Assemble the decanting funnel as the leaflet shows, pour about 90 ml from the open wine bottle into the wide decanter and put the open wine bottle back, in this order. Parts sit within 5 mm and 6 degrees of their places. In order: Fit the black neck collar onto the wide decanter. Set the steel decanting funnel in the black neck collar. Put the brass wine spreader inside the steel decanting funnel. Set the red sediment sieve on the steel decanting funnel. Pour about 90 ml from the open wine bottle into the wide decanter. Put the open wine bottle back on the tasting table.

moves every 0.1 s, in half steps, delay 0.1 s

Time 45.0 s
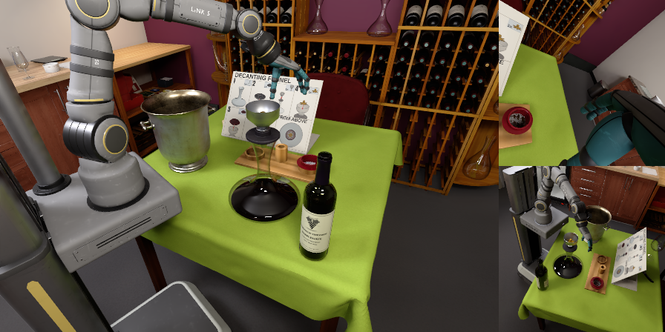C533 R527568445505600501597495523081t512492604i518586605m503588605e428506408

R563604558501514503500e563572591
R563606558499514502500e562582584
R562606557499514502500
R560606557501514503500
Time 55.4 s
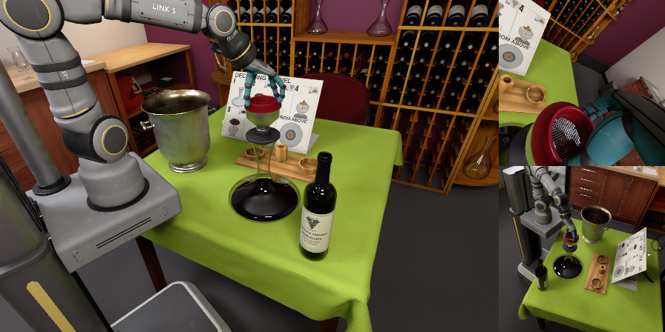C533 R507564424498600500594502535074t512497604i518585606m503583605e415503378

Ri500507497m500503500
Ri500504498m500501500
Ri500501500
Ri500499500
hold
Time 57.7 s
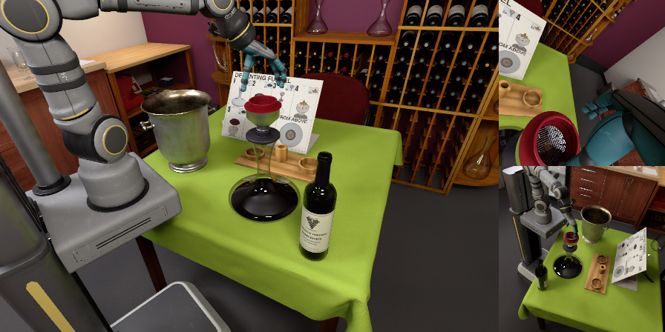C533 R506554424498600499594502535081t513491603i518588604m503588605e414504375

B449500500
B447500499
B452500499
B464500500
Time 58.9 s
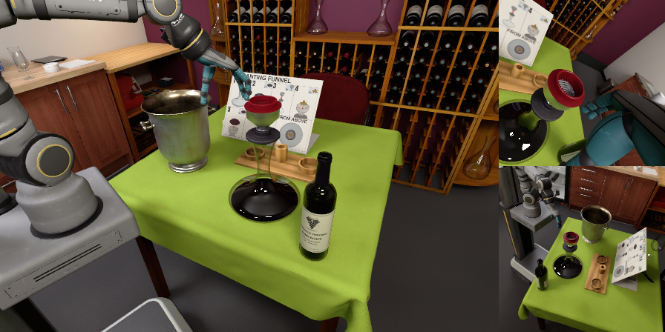C533 R485554404498600500594502535081t513491603i518588604m503588605e393504356

R504504491503504497500
R508508482509510495500
R513512473513514491500
R516518461518522489500t500495498i500505498m500505498
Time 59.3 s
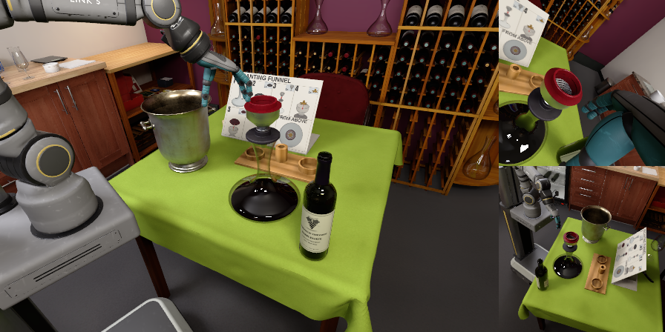C533 R485555402500600503595499532081t513491603i518588604m503588605e392504355

R520520452523526484500t500493497i500507497m500507497
R523524445524530482500
R523528440524532480500
R524530438524534478500t500498499
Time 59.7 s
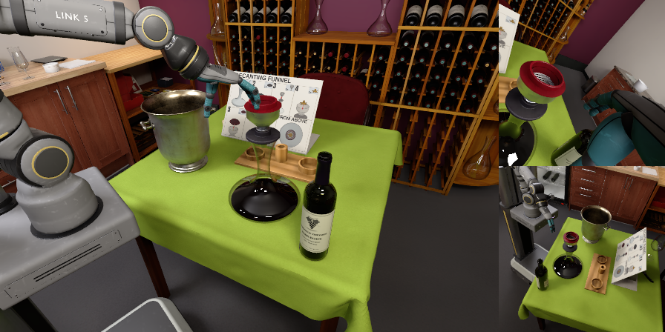C533 R489558395510598515598488517081t513485601i518594602m503595603e388505351

R526532435524536478500t500499499
R528534436522536477500
R530542435520536476500
R536552437518534475500
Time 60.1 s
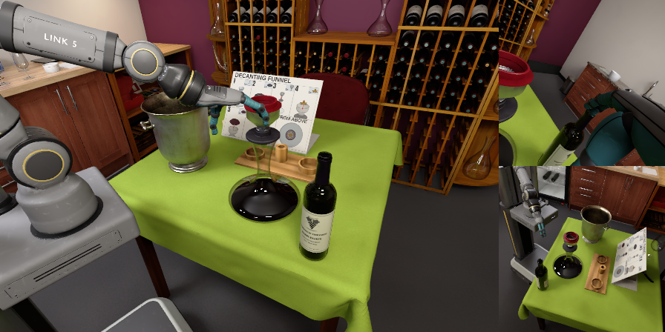C533 R494564384527593524596474494081t513484600i518595601m503595602e384505353

R539566441520532476500
R545582446524528478500
R548594449528526478500
R550598455530524479500
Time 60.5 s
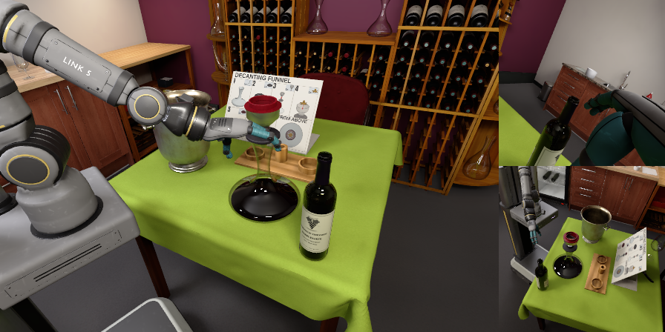C533 R501575375543585529589464473081t513483600i518595601m503595602e389502365

R546598462532522479500
R541592468535518481500
R537586473540516481500
R532576478542514482500
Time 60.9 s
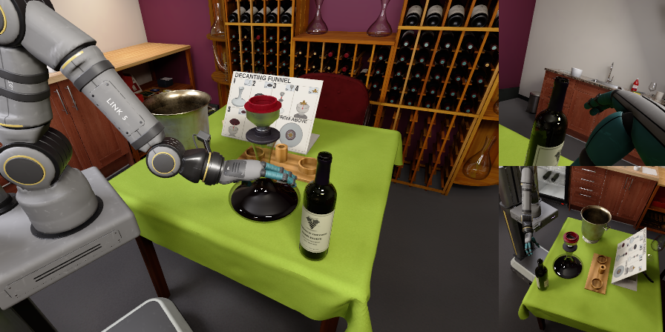C533 R509591369556573539581461455081t513483600i518595601m503595602e412505371

R528568482542514482500
R525562485542514482500
R519558487542514482500
R516554490542514484500
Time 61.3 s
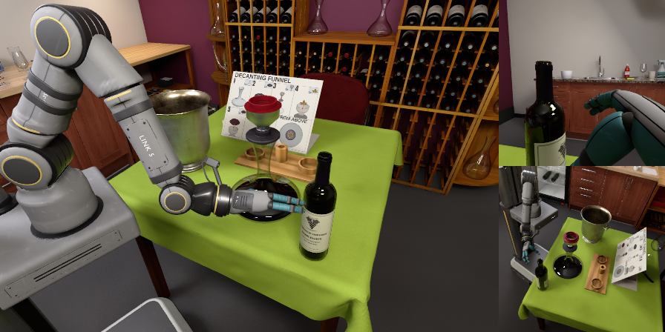C533 R514602366567556550573467440081t513483600i518595601m503595602e431515372

R512554492542514484500
R508552497542514484500
R506552501541516484500
R504550502541516484500
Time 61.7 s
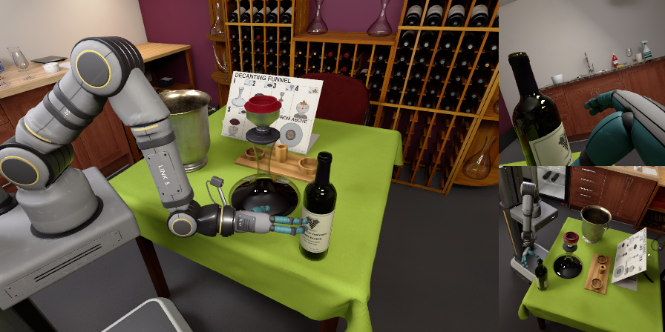C533 R516610365575536555564477427081t513483600i518595601m503595602e442526370

R504550502541518484500
R503548503539518483500
R503546503536518484500
R501540503531516486500
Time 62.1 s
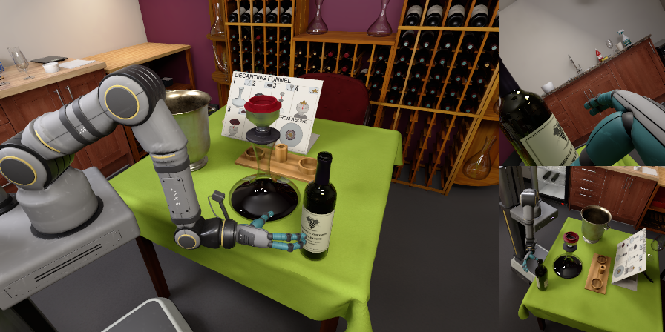C533 R517618365583515553555490417081t513483600i518595601m503595602e450538367

R501532503526514488500
R499522502519510491500
R501514503513508495500
R499508502508504497500
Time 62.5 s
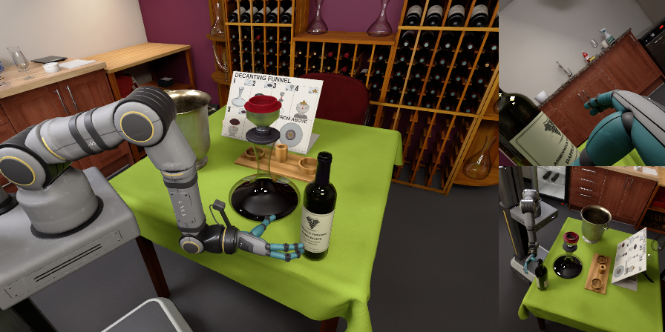C533 R517623365588502548548499412081t513483600i518595601m503595602e454547365

hold
R500500500
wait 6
R507500503
R518498508
